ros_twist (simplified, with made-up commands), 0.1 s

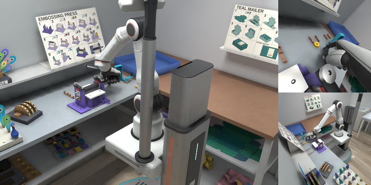R 553 -170 22, 3 -3 -100, 49 -87 4, 0, tips 46 111 134, 40 154 174, 8 57 91, -14 54 84, -31 53 77. Base. Camera -752 971 889, 60 -66 -46, -73 -68 2

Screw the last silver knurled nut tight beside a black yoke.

twist: {linear: {x: 0.000, y: 0.000, z: 0.000}, angular: {x: 0.00, y: 0.00, z: 0.00}}
gripper: {position: 0.000}
thumb: {thumb_x: 0.000, thumb_y: 0.000, thumb_z: 0.000}
index: {index_x: 0.008, index_y: 0.011, index_z: -0.004}
middle: {middle_x: 0.000, middle_y: 0.000, middle_z: 0.000}
ring: {ring_x: 0.000, ring_y: 0.000, ring_z: 0.000}
little: {little_x: 0.000, little_y: 0.000, little_z: 0.000}
cmd_vel: {linear: {x: 0.000, y: 0.000}, angular: {z: 0.00}}
